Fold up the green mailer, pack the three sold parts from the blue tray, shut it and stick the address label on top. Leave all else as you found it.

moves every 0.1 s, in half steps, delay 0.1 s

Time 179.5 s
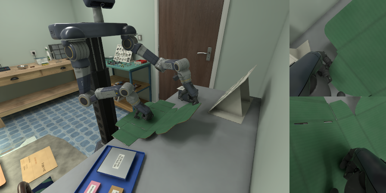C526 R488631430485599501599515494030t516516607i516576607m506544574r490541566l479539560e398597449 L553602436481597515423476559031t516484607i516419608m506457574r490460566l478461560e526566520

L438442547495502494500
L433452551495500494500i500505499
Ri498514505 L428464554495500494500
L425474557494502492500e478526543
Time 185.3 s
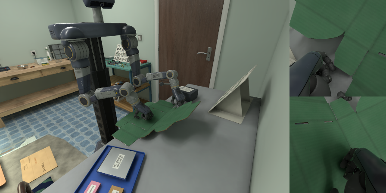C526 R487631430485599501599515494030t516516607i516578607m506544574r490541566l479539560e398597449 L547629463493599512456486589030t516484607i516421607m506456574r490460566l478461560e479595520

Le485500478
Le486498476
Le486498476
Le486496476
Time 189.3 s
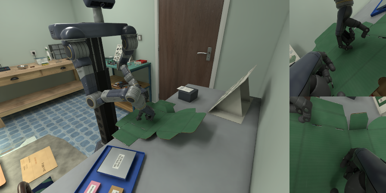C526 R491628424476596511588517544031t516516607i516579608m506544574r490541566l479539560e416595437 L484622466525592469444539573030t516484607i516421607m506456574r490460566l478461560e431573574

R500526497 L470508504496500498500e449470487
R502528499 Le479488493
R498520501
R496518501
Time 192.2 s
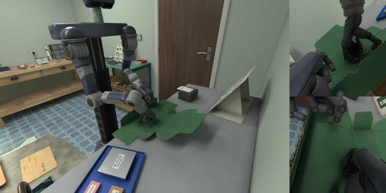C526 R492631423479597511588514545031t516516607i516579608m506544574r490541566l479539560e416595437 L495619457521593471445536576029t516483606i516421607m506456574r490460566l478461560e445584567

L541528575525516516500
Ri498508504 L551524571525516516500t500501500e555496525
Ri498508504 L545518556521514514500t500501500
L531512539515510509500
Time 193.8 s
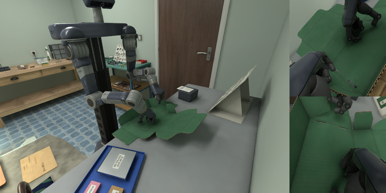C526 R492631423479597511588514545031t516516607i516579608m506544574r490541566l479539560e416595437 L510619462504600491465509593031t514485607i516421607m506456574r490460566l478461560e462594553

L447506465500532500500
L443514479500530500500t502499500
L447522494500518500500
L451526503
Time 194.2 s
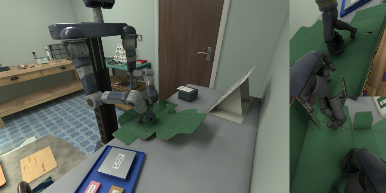C526 R492631423479597511588514545031t516516607i516579608m506544574r490541566l479539560e416595437 L498622456502600491485509598030t515484607i516421607m506456574r490460566l478461560e463594554

L463526509
L476522509
L488514504
L497504500
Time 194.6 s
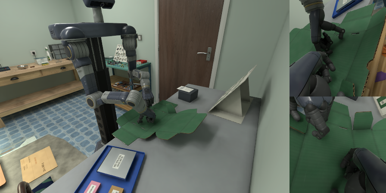C526 R492631423479597511588514545031t516516607i516579608m506544574r490541566l479539560e416595437 L493626458502600491485509598030t515484607i516421607m506456574r490460566l478461560e464591560

L513488497t502501500
Ri498508503 L529476495500498500500
L546470500500492500500
L557470508500484500500
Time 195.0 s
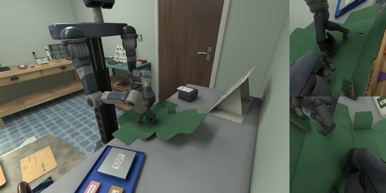C526 R492631423478597511588514545031t516516607i516579607m506544574r490541566l479539560e415595437 L498622457502600491482509598031t517485607i516421607m506456574r490460566l478461560e463593555

L555478518500478500500
L545488525500474500500t499500500
Ri498507504 L533496525500478500500
L521498517500486500500e501496512
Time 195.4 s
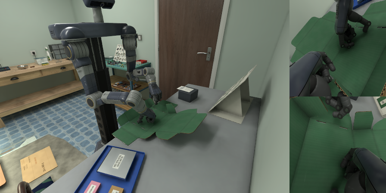C526 R492631423478597511588514545031t516516607i516579607m506544574r490541566l479539560e415595437 L509619462503600492466509593031t516485607i516421607m506456574r490460566l478461560e461593554

Ri498507505
L501500502
L500500500
hold
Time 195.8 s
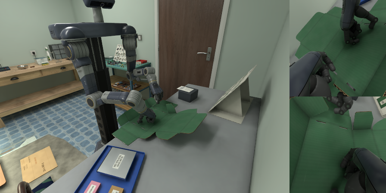C526 R492631423479597511588514545031t516516607i516579607m506544574r490541566l479539560e415595437 L510619463503600492463509593031t516485607i516421607m506456574r490460566l478461560e462593555

hold
hold
L504488502499508498500
L508474504495518497500
L513462507492528499500
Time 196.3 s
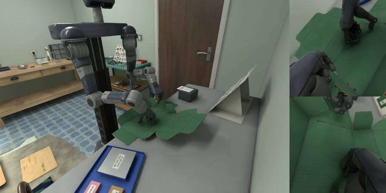C526 R492631423479597511588514545031t516516607i516579607m506544574r490541566l479539560e416595437 L511617463503599491467510594031t516485607i516421607m506456574r490460566l478461560e462594553

L517460512492534499500
L520468522489534499500
L523480535487534500500
L527500557486534501500
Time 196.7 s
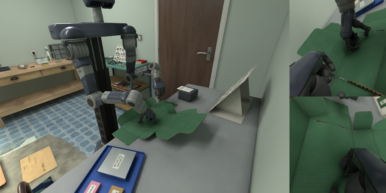C526 R492631423479597511588514545031t516516607i516579607m506544574r490541566l479539560e416595437 L515609467501598482492518598031t516485607i516421607m506456574r490460566l478461560e460596543

L534518578483532501500
Ri498507505 L537528588481530502500
L530530583484530502500
L518526555487522503500
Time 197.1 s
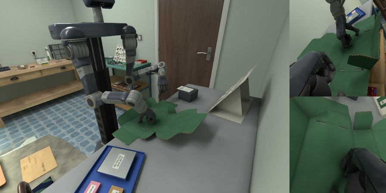C526 R492631424479597511588514545031t516516607i516578608m506544574r490541566l479539560e416595437 L522613484495595469515532594031t516485607i516421607m506456574r490460566l478461560e463597526

L510520528494514502500e531496455
L508520519498510501500e522500495
L508520517498508501500e518502516
L507518515496508501500e516502523
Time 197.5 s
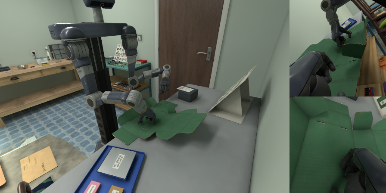C526 R492631424479597511588514545030t516516607i516578608m506544574r490541566l479539560e416595437 L525617490490593463524538589031t516485607i516421607m506456574r490460566l478461560e468597522

L507522515496508501500e513502523
L506548511494508502500e512502516
L504574502494510502500
L498564484496508501500
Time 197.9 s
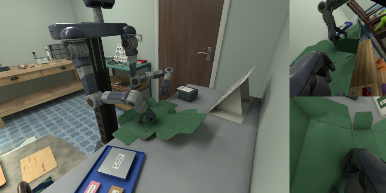C526 R492631424479597511588514545030t516516607i516578608m506544574r490541566l479539560e416595437 L526626493486591460530542586031t516485607i516421607m506456574r490460566l478461560e471597525

L488534466
Ri498508504 L482498461500502500500
L480466462
Ri498508504 L488438466
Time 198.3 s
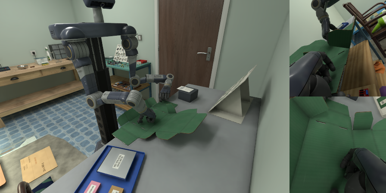C526 R492631424479597511588514545031t516516607i516578608m506544574r490541566l479539560e416595437 L523631486484590459533544584031t516485607i516421607m506456574r490460566l478461560e468597526

L497418464
L496416457
L487422449
L477430442t499499500
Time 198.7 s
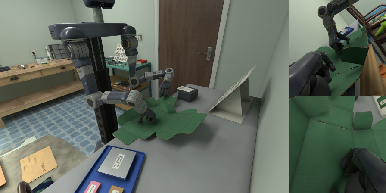C526 R492631424478597511588514545031t516516607i516578608m506544574r490541566l479539560e416595437 L522614477484590460532543584031t516485607i516421607m506456574r490460566l478461560e470597525

L465440436
Ri498508504 L455454434
L448468434
L452482446
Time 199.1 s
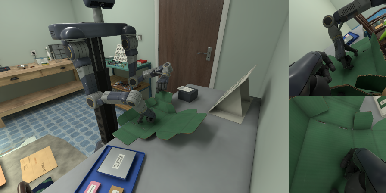C526 R492631424479597511588514545031t516516607i516578608m506544574r490541566l479539560e416595437 L514602463484590460533543584031t515485608i516421607m506456574r490460566l478461560e468597527

L465490462t500499499
Ri499508504 L481494479
hold
hold
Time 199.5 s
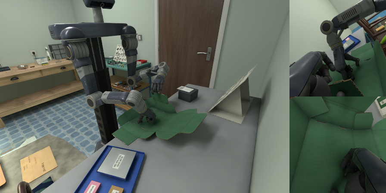C526 R492631423479597511588514545031t516516607i516579607m506544574r490541566l479539560e416595437 L507600455484590460532543584030t515484607i516421607m506456574r490460566l478461560e466597528

Lt501500500
L501502502t501501500
L514500517
L529498536500498500500
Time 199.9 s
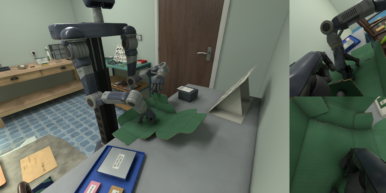C526 R492631423479597511588514545031t516516607i516579607m506544574r490541566l479539560e416595437 L509600457484590459533544584030t516484607i516421607m506456574r490460566l478461560e467597528

L545498554503494498500
L554494562509490495500
L538474541516486495500
R492516503 L513454510523484494500
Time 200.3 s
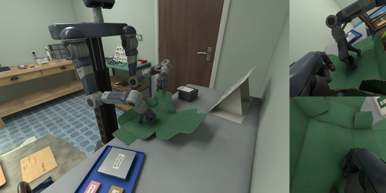C526 R492631424478597511588514545031t516516607i516579607m506544574r490541566l479539560e416595437 L519597468489593464527537589030t516485607i516421607m506456574r490460566l478461560e471597524

R490498503 L494454482529484495500
R489476499 L484466467532484498500
R479460476494508502500 L480482465532484498500
R466450450486520498500i500497498 L480496468531486501500
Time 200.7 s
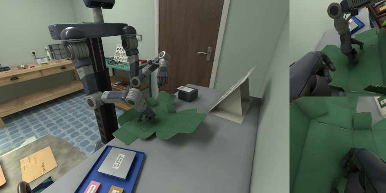C526 R490626421477597510589517542034t516516607i515586611m506544574r490541566l479539560e415595437 L517590463495599486516515598030t516485607i516421607m506456574r490460566l478461560e477596518

R455454436482524496500i501493497 L478502466531486501500
R451458429481526495500i501493497 L480506465531486501500
R459466425483526495500 L481512464531484501500
R470476424485528494500 L483522462530484502500
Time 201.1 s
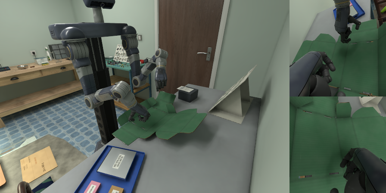C526 R480617405482598501596517521031t516516607i516579608m506544574r490541566l479539560e412596438 L512592456494599510505490599030t516485607i516421607m506456574r490460566l478461560e481593511

R484486431491530495500 L482544458517486505500
R494494441496532495500 L480566455505484509500
R502498445498534494500 L480584462499484511500
R507502444498536494500 L485592474497486512500
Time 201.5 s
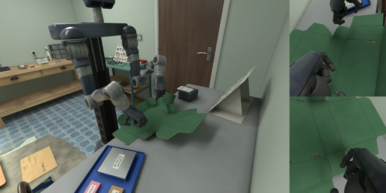C526 R479615390486599501599514496031t516516607i516578608m506544574r490541566l479539560e412595436 L508606447486597517494482598030t516485607i516421607m506456574r490460566l478461560e477594513

R509508450498536491500 L490596485496488514500
R508518458499532493500 L495596491497490512500
R507540477500520500500 L496580498497494510500
R505560493499508506500 L498560501497496505500
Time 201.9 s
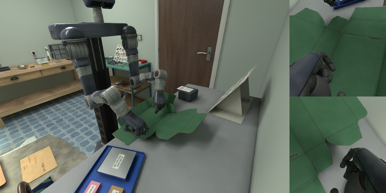C526 R481620381490599503596510474031t516516607i516578608m506544574r490541566l479539560e413595436 L506625444475596515489481598030t516485607i516421607m506456574r490460566l478461560e473596519

R502560506499502506500 L498544501
R500544510500500503500 L498534501
R501524507 L500520503
L498516507
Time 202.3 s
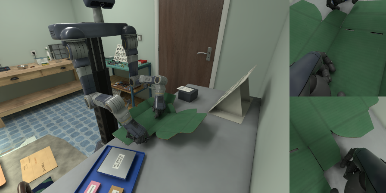C526 R481630382487599504595513473031t516516607i516578608m506544574r490541566l479539560e411596438 L506631443475596512488484598029t516485607i517424605m506456574r490460566l478461560e472596521

R501500502 Li499496503
Li499496504
Li498495505
Li498494505
Li498493505
R501500502501500502500
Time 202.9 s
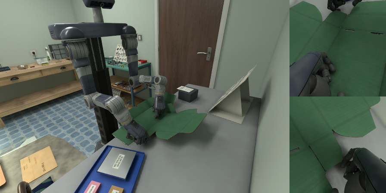C526 R481630382487599504595513473031t516516607i516578608m506544574r490541566l479539560e411596438 L506631443475596511488485598029t516485607i516425606m506456574r490460566l478461560e472596521

Li498492505
Li498491505
hold
Li498490505
R506496508 L498518507
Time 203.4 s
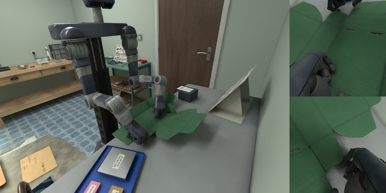C526 R481630383487599504595514473031t516516607i516578608m506544574r490541566l479539560e411596438 L506631443475596511488486598029t516485607i516424607m506456574r490460566l478461560e472596521

R517492522 Li498489505
R517484535499500498500 Li497488505
R504470543499500496500
R496462547498500494500 Li497487505
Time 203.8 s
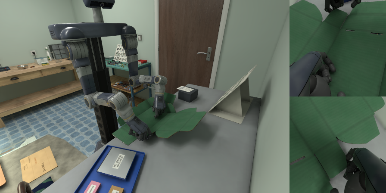C526 R483626388489599503595512472031t516516607i516579608m507544574r490541566l479539560e410596440 L506631443475596511488486598029t516485607i516424607m506456574r490460566l478461560e472596521

R503464556498498494500
R517472560498498491500 Li497486505
R533486561496496482500i501497498m499501503 Li497485505
R542502559495496481500
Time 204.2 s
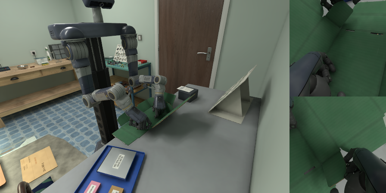C526 R486619399498600500596502472030t516516607i516578608m506543573r490541566l479539560e405597445 L506631443475596511488486598029t516485607i516424607m506456574r490460566l478461560e472596521

R541512555496498485500 Li497485504
R538522549499498493500m500500499 Li497484504
R541532526500498497500i500501500
R538536506
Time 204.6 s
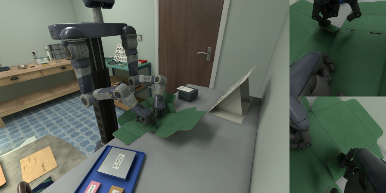C526 R496624409505600499596495472030t516516607i516577607m506544574r490541566l479539560e402597447 L506631444475596511488486598030t516485607i516422607m506456574r490460566l478461560e472596521

R529532498 Li497485504
R518524496
R508514497
R496496498i500501501 Li497484504
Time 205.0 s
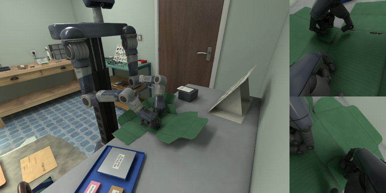C526 R500629408505600499596495473030t516516607i516577606m506544574r490541566l479539560e404597446 L506631443475596511488486598030t516485607i516422607m506456574r490460566l478461560e472596521

R480474501i500502501
R463460491
R449460474501500504500
R446460464502500506500
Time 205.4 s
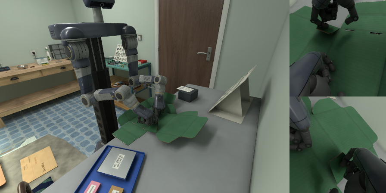C526 R492621406504600498596496473031t516516607i516579607m506544574r490541566l479539560e402597447 L506631444475596511488486598030t516485607i516422607m506456574r490460566l478461560e472596521

R449454464i500499500 Li497484504
R452450474500500500500
R449450494497500492500
R438466516497500490500
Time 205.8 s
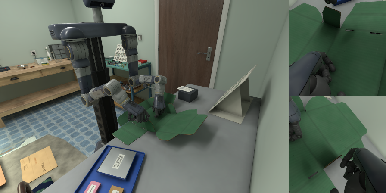C526 R480610401506600498596494473031t516516607i516578607m506544574r490541566l479539560e400597449 L506631443475596511488486598030t516485607i516422607m506456574r490460566l478461560e472596521

R421492532
R410514538 Li497483504
R410526538
R422540534
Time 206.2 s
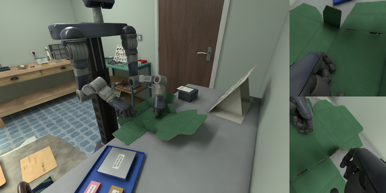C526 R461611409509600497596491473031t516516607i516578607m506544574r490541566l479539560e384594466 L506631444475596511488486598030t516485607i516422607m506456574r490460566l478461560e472596521

R445562528
R473576524
R496576524
R512558528
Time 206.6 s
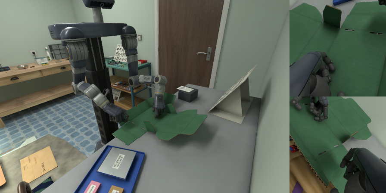C526 R454626415508600498596491473031t516516607i516578607m506544574r490541566l479539560e373586477 L506631444475596511488486598030t516485607i516422607m506456574r490460566l478461560e472596521

R523528533
R524506527
R514500512 Li497484504
hold
